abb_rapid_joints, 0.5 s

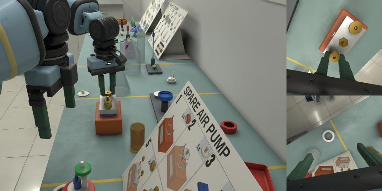R joints 151 1 -87 76 -63 99 -101, 456 63 208, 0 0 -100, 0 100 0, 110. L joints 13 131 17 107 125 -72 150, 464 394 108, 0 0 -100, -81 -58 0, 23. Torso joints 319. Base. Camera 695 -375 494, -13 88 -45, 99 15 2
T_ROB_R: MoveAbsJ [151.5,0.8,-87.1,76.5,-62.7,99.3,-101.4], vmax, fine, tool0;
T_ROB_R: g_MoveTo 110.0;
T_ROB_L: MoveAbsJ [12.7,131.0,16.5,107.1,125.3,-72.1,150.4], vmax, fine, tool0;
T_ROB_L: g_MoveTo 23.4;
Set_torso [318.7];
Set_base [0.0,0.0,0.0];

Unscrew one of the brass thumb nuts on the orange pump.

T_ROB_L: MoveAbsJ [12.6,131.0,16.6,107.3,125.2,-72.0,150.1], vmax, fine, tool0;
T_ROB_L: g_MoveTo 38.4;
